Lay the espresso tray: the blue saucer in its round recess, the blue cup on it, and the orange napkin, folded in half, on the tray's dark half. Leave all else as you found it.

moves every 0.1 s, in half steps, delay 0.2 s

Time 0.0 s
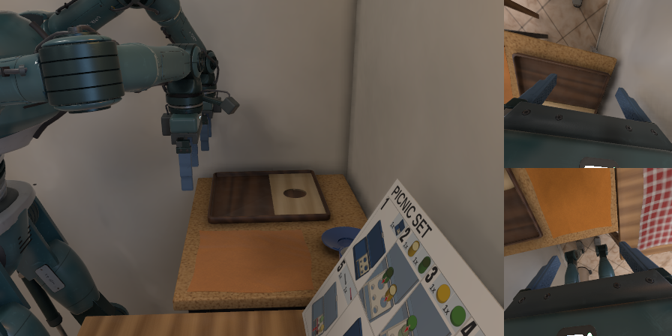C521 R468590470500600500503500400110e449527397 L467607568500600499497501600110e440502518

hold
B500500494
B500500480
B500500461
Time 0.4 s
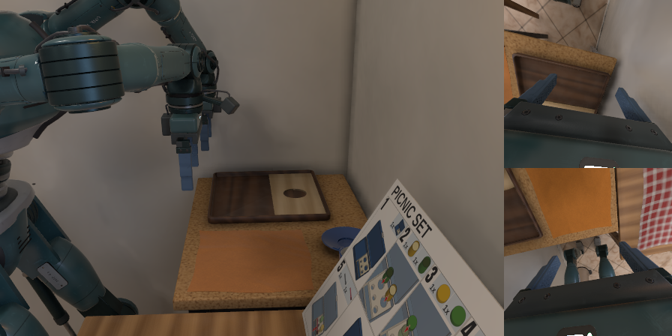C521 R468590469500600500502500400110e449527397 L467607568500600499498501600110e440502518

B500500446
B500500440
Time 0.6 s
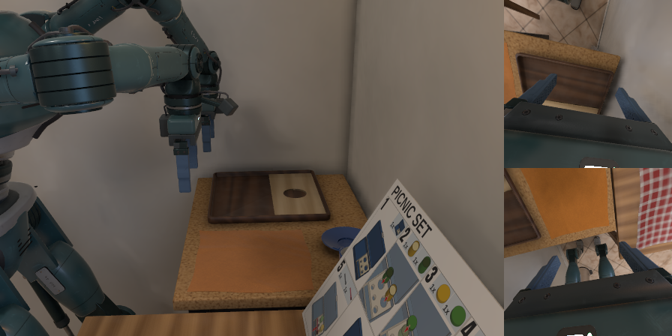C521 R467590464500600500497500400110e444527393 L471607563500600499503501600110e442501514

B500500443
B500500454
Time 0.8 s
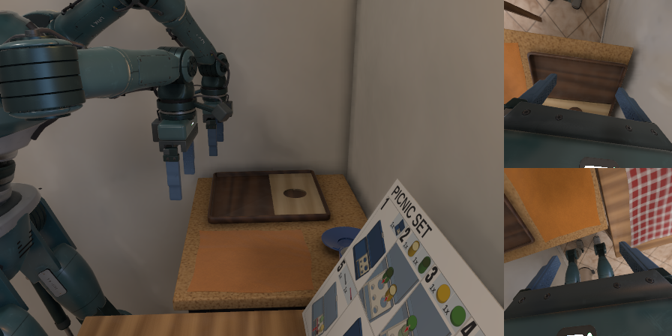C521 R464590455500600500488500401110e435527386 L478607552500600499512501599110e444502507

B500500471
hold
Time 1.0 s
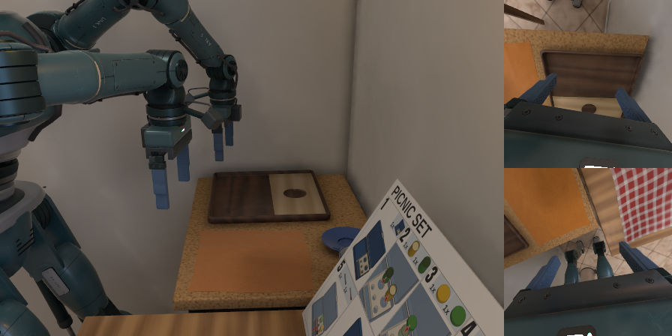C521 R462590448500600500481500402110e428527381 L482606544500600499519501598110e445502501

hold
hold
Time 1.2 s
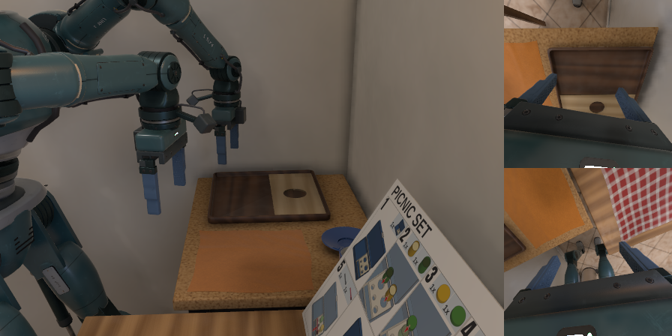C521 R461590446500600500479500402110e425527380 L483606541500600499521501598110e445502499

hold
hold
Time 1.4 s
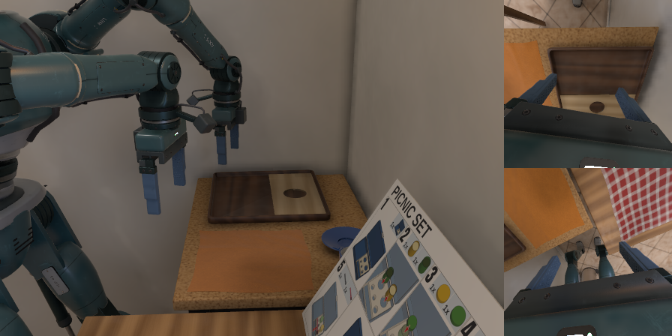C521 R461590446500600500479500402110e426527380 L483607542500600499521501598110e445502499

hold
hold
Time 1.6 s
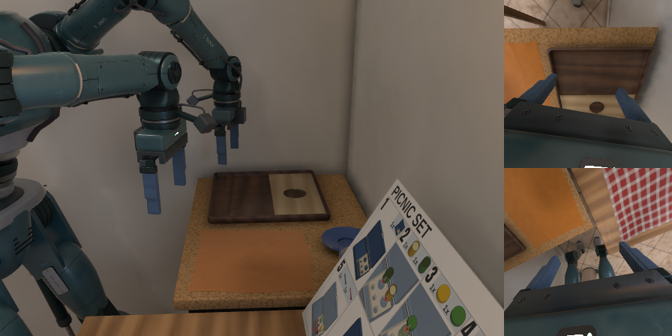C521 R461590446500600500479500402110e426527380 L483607542500600499521501598110e445502500

L538506543516512501460
L576512584533526503460
L592524605544536513460
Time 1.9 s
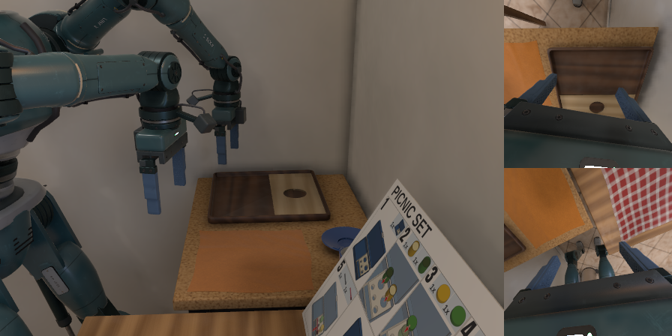C521 R461590446500600500479500402110e426527380 L484607543500600500521500598110e447503500

L590532605551542520460
L592532605562544521465
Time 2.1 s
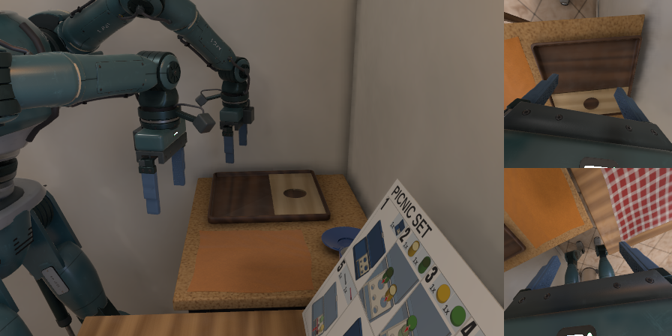C521 R461590446500600500479500402110e426527380 L490608551499599510529490595101e450507500

L598524601571546517500e527632511
L608510591579550507500
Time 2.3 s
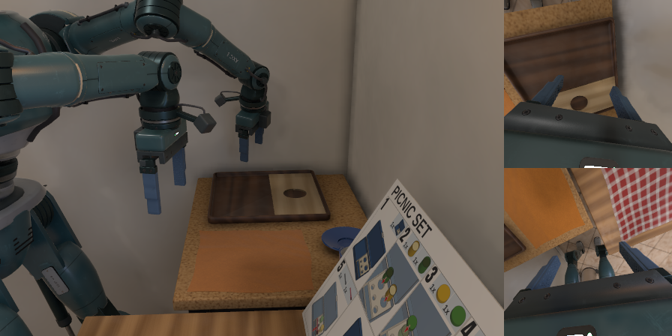C521 R461590446500600500479500402110e426527380 L500611562495596528544477587083e455519502

L618494573584554498500
L617484546579556489500
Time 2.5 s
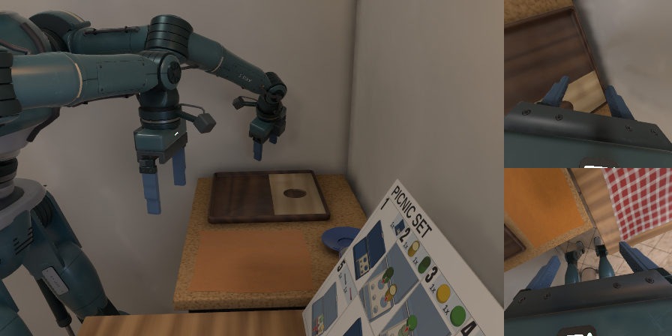C521 R461590446500600500479500402110e426527380 L512614576496582557563458565060e459540504

L612480525574558482500
L595476504563560480500
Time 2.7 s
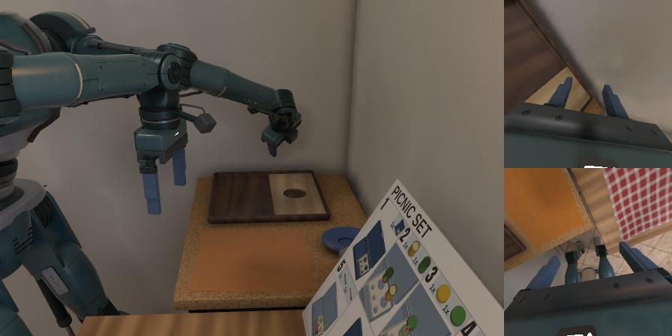C521 R461590446500600500479500402110e426527380 L524613583510562578572442537057e457554505

L582476490558562483500
L570476473548564487500
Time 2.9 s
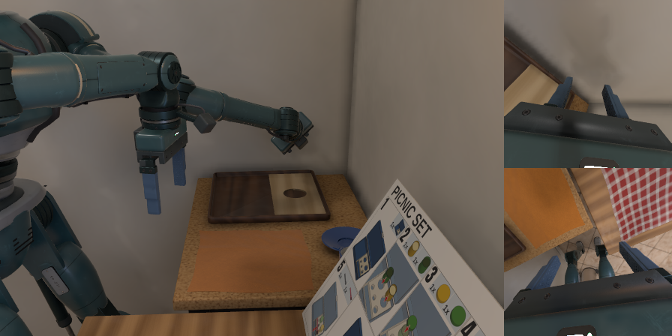C521 R461590446500600500479500402110e426527380 L535611586530540587573432506057e454566505

L562484456542564495500
L556490430540568504500e441594531
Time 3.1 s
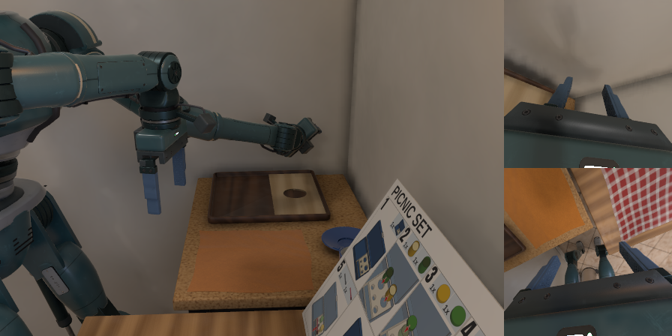C521 R461590446500600500479500402110e426527380 L541609585545525585570430484057e452571506

L552500409541570511500e438592542
L545500386547572518500e442578543
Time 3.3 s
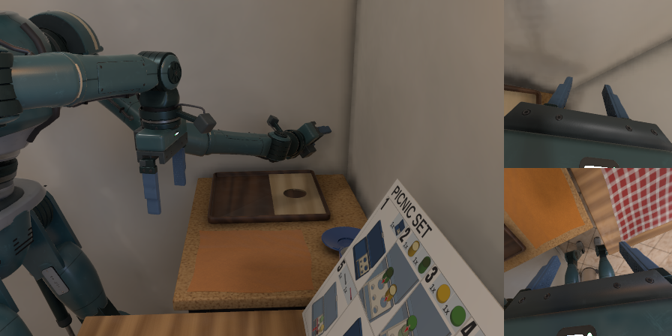C521 R461590446500600500479500402110e426527380 L549607580568510572560435453057e444585509

L537496377556572523500
L526488365567570524500
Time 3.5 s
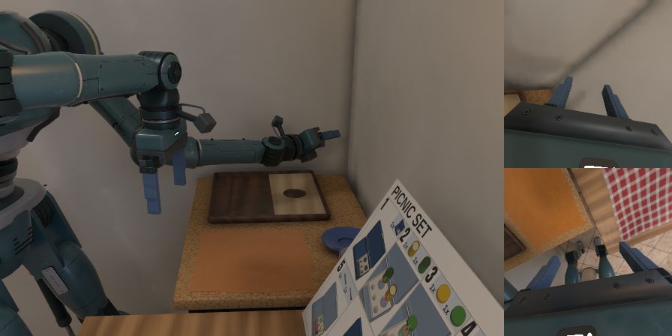C521 R461590446500600500479500402110e426527380 L554608570584505554548447430057e438593513

L514486360573568525500
L502488358576564522500e475532546
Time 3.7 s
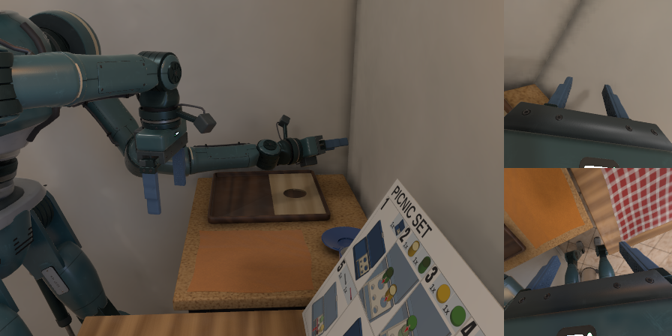C521 R461590446500600500479500402110e426527380 L557607560593504537536461415057e436596516

L489494357580564521500
L474506362581558523500e488518539
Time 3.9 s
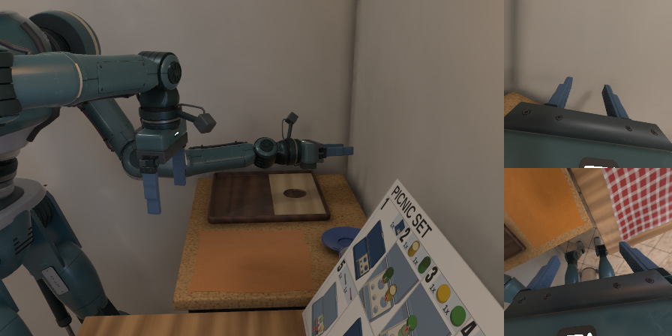C521 R461590446500600500479500402110e426527380 L559606546599507515516487402057e432600519

L462514365585554524500e493510526
L451526378589548522500
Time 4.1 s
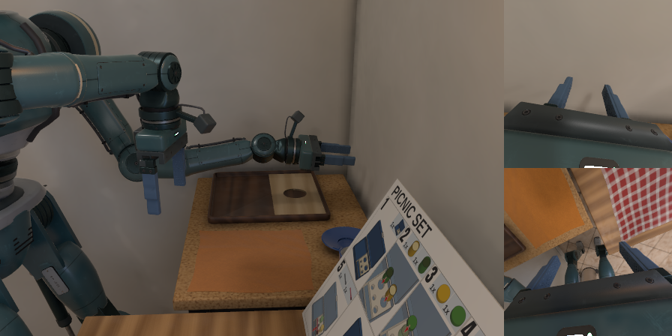C521 R461590446499600500479500402110e426527380 L558606527598517491487522403057e430603525

L443534388590542519500
L433544400593534513500
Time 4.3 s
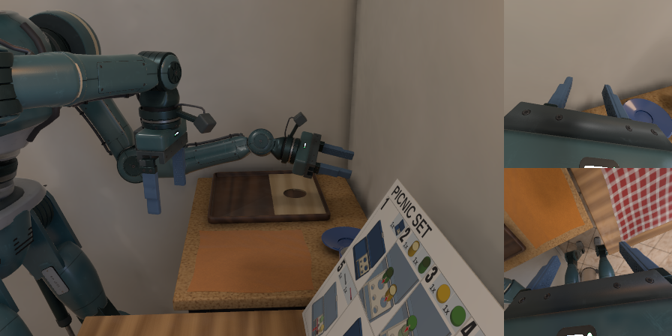C521 R461590446500600500479500402110e426527380 L554608513593531480467548419057e429604526

L429552409596530508500e473510481
L432550431588524501500e471512488
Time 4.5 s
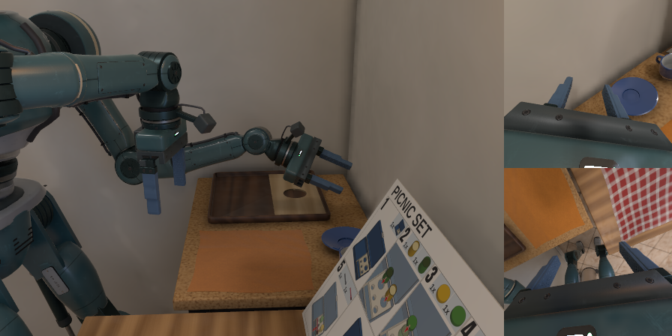C521 R461590446499600500479500402110e426527380 L547612502587544479452568444057e427605524

L442540451576518494500e470512492
L466524475546510494500e478508494
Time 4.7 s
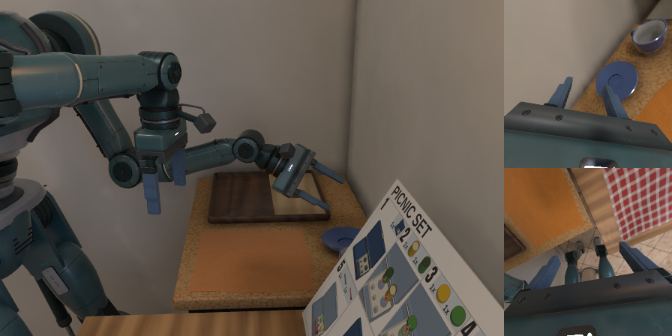C521 R461590446500600500479500402110e426527380 L540618493584552486446581476057e424606522

hold
L500500500
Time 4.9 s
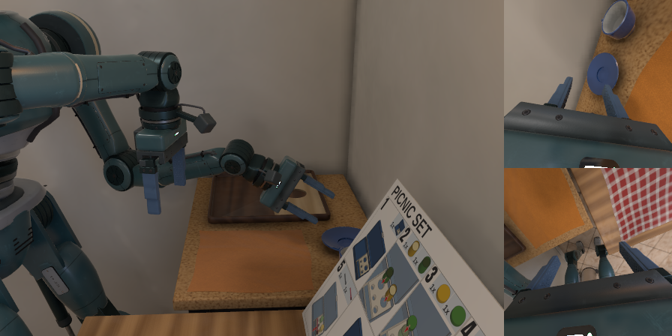C521 R461590446500600500479500402110e426527380 L534622489585553495447585500057e421607522

hold
hold
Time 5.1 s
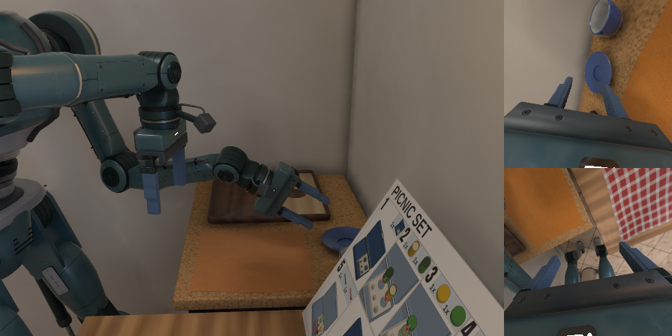C521 R461590446500600500479500402110e426527380 L534622488585553496447585503057e421607522

hold
hold
L509524502
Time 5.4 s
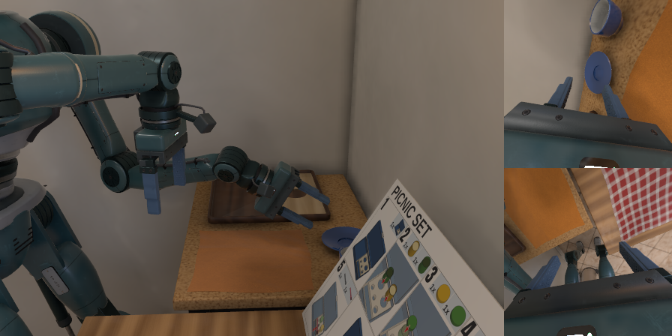C521 R461590446500600500479500402110e426527380 L534622488585553496447585503057e421607522

L517548504
L524554505
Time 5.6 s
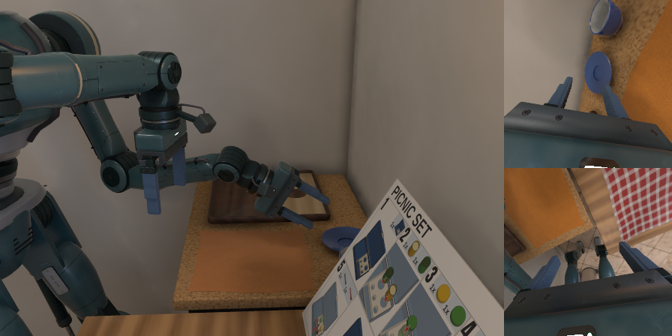C521 R461590446500600500479500402110e426527380 L534624488585553495447585503057e421607522

L525546503500502500500
L526530498
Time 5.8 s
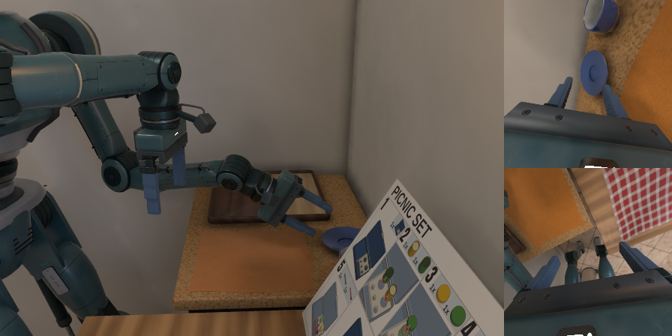C521 R461590446500600500479500402110e426527380 L537630489585553496447585503057e422606522

L526518498
L518506498
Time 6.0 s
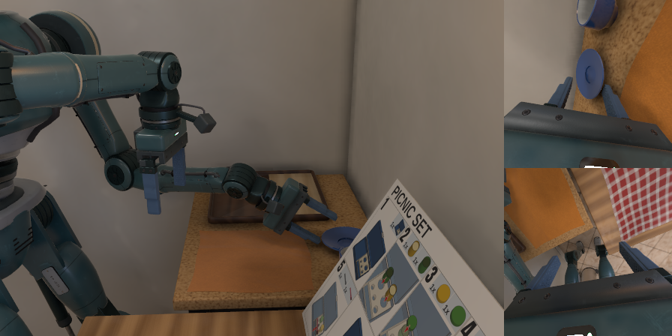C521 R461590446500600500479500402110e426527380 L539633489585553495447585503057e423606522

hold
hold
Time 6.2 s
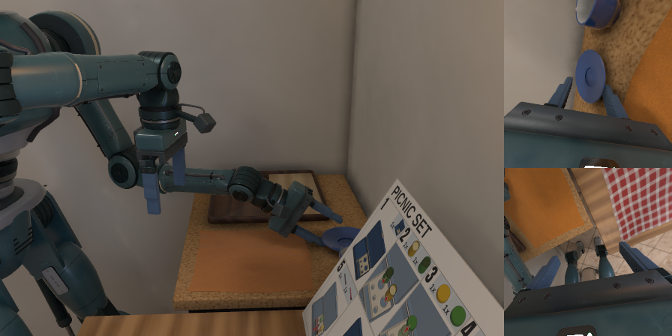C521 R461590446500600500479500402110e426527380 L541634489585553495447585503057e426604521

L502504502500500500460
L502504502500500500460
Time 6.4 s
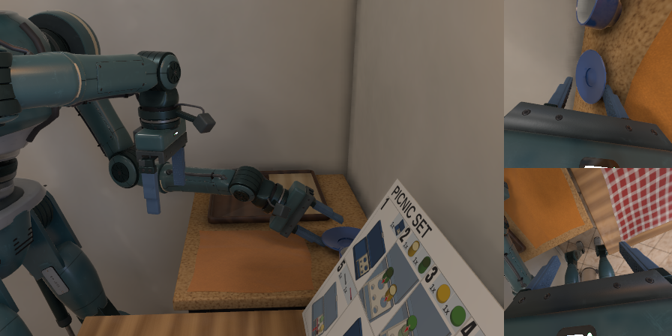C521 R461590446500600500479500402110e426527380 L541634489585553495447585503057e427604521

L502504502500500500460
L500500500500500500460
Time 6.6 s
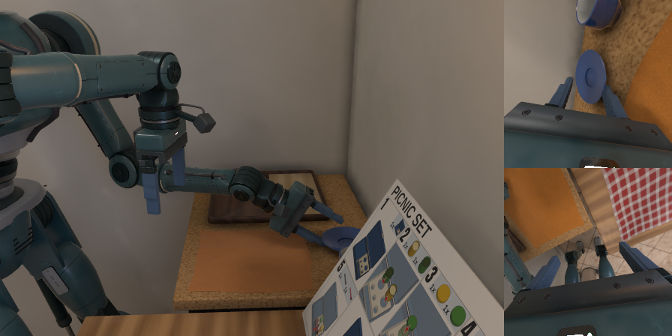C521 R461590446500600500479500402110e426527380 L542634489585553495447585503046e427604521

L498498498500500500464
hold
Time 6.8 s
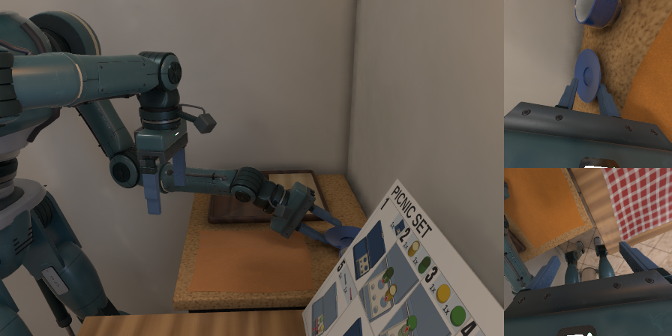C521 R461590446499600500479500402110e426527380 L542635489585553495447585503032e427604521

hold
hold
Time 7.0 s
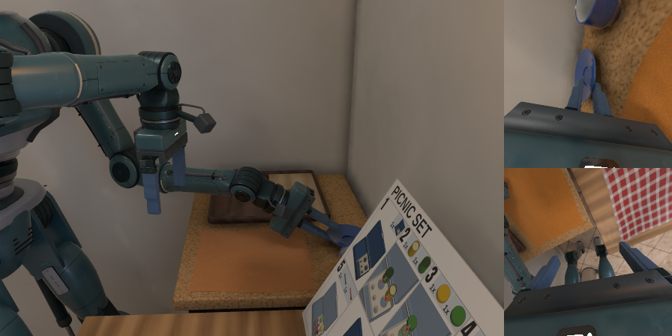C521 R461590446500600500479500402110e426527380 L542634489585553495447585503010e427604521

hold
hold
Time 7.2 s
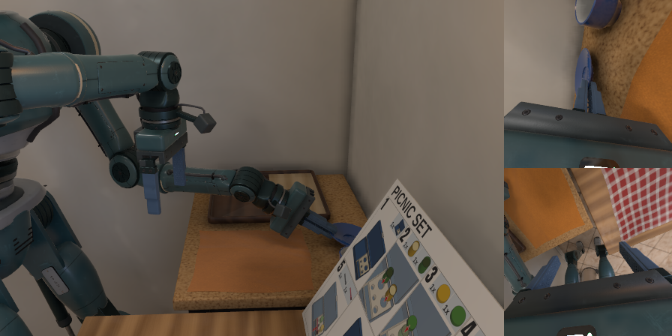C521 R461590446500600500479500402110e426527380 L542634489584553495447585503004e427604521

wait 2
L498468502
L496438509
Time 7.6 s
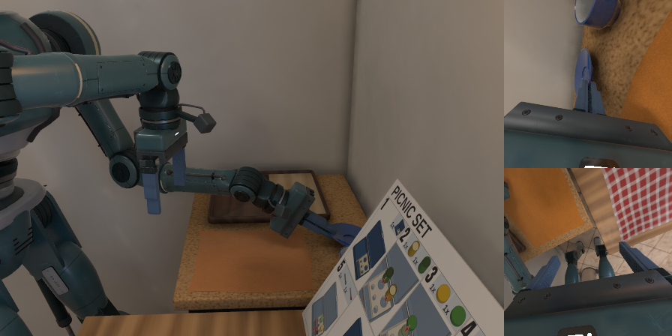C521 R461590446500600500479500402110e426527380 L542634489584553495447585503004e427604521

L486426532e493510526
L474434559e483518543
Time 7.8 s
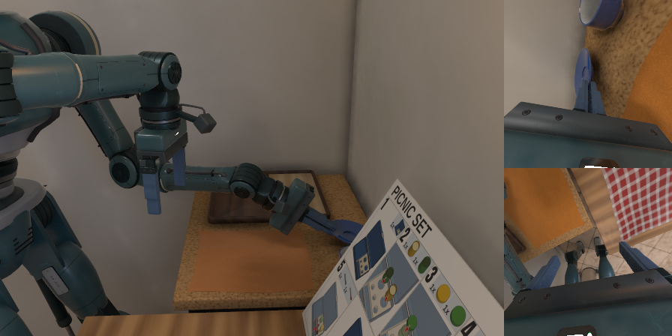C521 R461590446500600500479500402110e426527380 L541628490584553495447585503004e427604521

L463444584e472526557
L456456600e463526567
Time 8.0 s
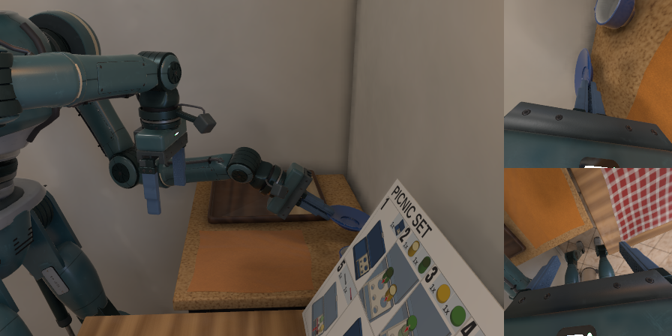C521 R461590446499600500479500402110e426527380 L539621495584553495447585503004e425606526

L452470609e459524576
L453478613e456520581
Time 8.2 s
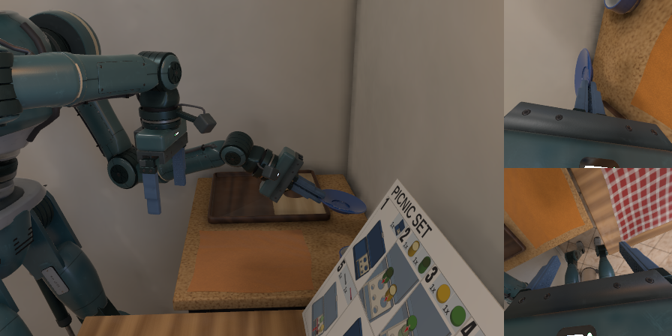C521 R461590446499600500479500402110e426527380 L534616505584553494447585503004e421609533

L451492615e451516584
L450504617500498500500e443510586
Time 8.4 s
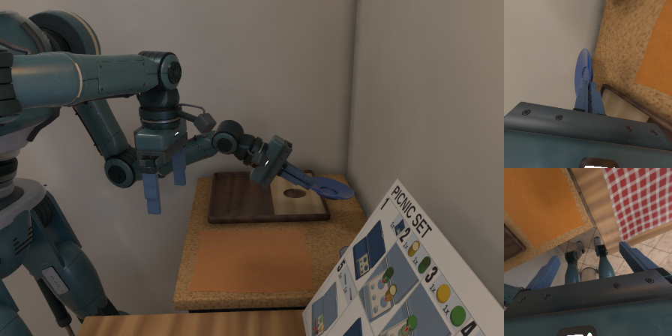C521 R461590446500600500479500402110e426527380 L529613516585553494447585503004e416611541

L451514615e437504585
L452520611e434498584
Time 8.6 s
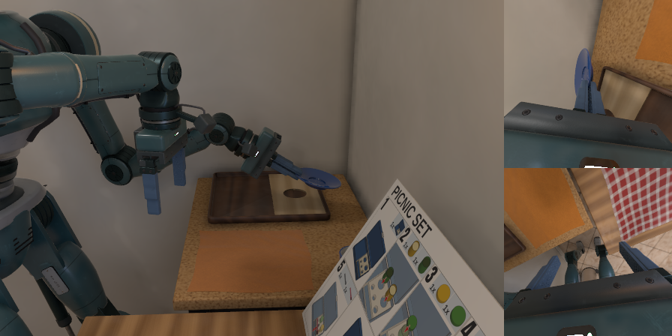C521 R461590446499600500479500402110e426527380 L523613528584553495447585503004e410612550

L454528606e434492580
L458530597
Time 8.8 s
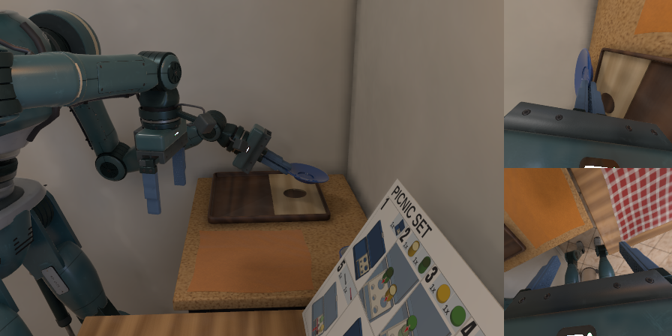C521 R461590446500600500479500402110e426527380 L518615540585553495447585503004e403612559

L469524572
L478516550
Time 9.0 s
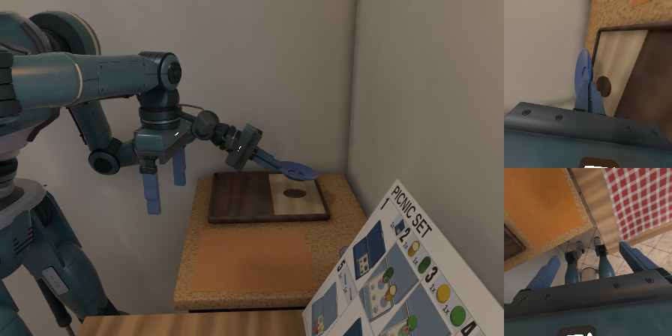C521 R461590446499600500479500402110e426527380 L513618550585553495447585503004e396611566

L489508525
hold
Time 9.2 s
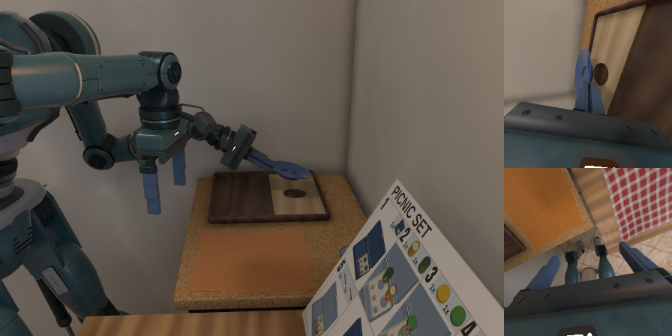C521 R461590446500600500479500402110e426527380 L510620556585553495447585503004e393609570

hold
hold
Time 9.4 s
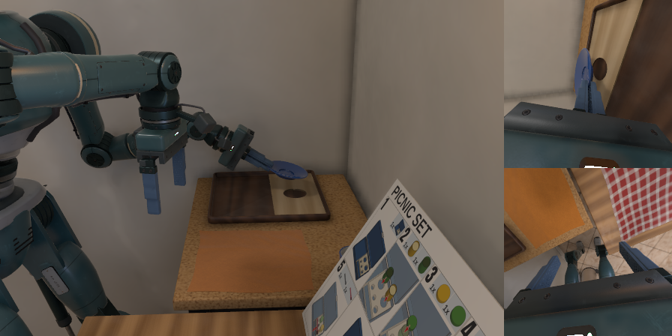C521 R461590446500600500479500402110e426527380 L510620557585553495447585503004e392609571

L500500500
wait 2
L509518496
L520536489
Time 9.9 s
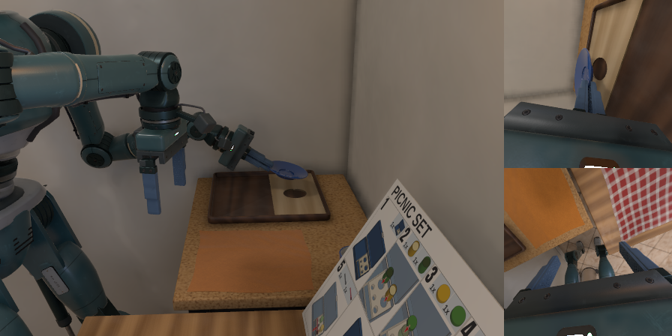C521 R461590446500600500479500402110e426527380 L510620557585553495447585503004e392609571

L524544487
L522540489
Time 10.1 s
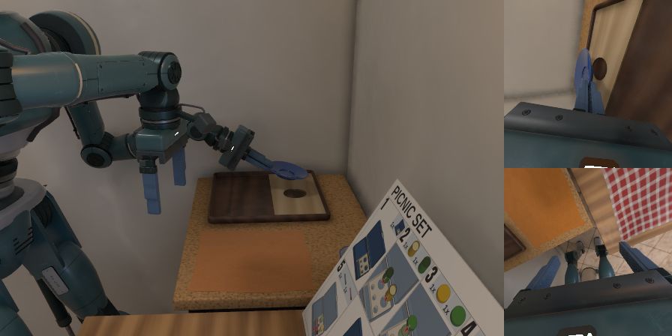C521 R461590446500600500479500402110e426527380 L511621557585553495447585503004e392609570

L515530495
L511522495
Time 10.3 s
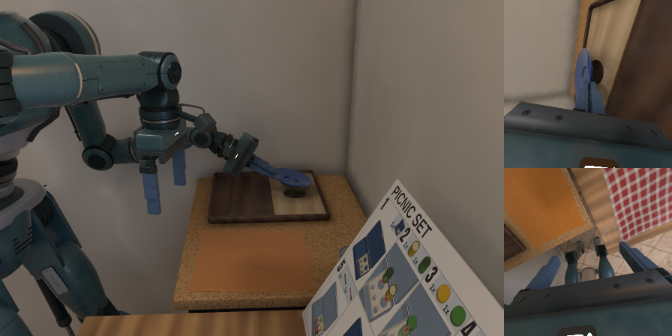C521 R461590446500600500479500402110e426527380 L514627555585553495447585503004e395611567

L510514498
L510508500
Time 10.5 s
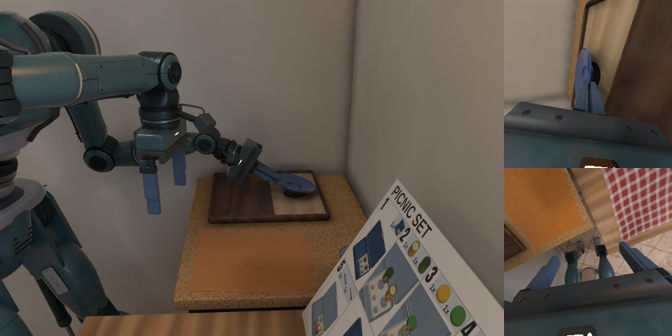C521 R461590446500600500479500402110e426527380 L515630555585553495447585503004e396611566

L506504501
L504502501502500500540
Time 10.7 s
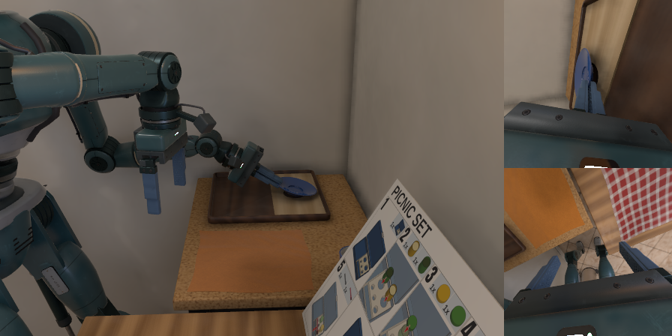C521 R461590446500600500479500402110e426527380 L516632554585553495447585503004e396611566

L502502500502500500540
L502500500500500500540
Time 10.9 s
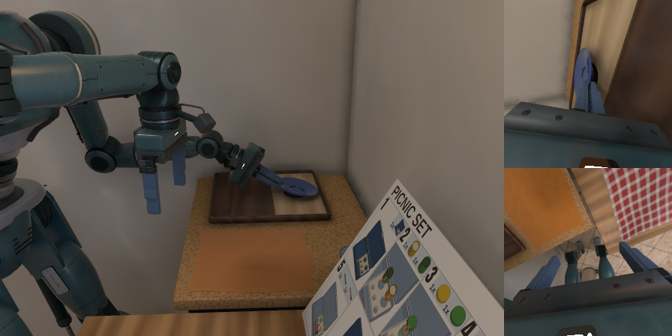C521 R461590446500600500479500402110e426527380 L517632554585553495447585503004e397611566

L500500500500500500533
hold
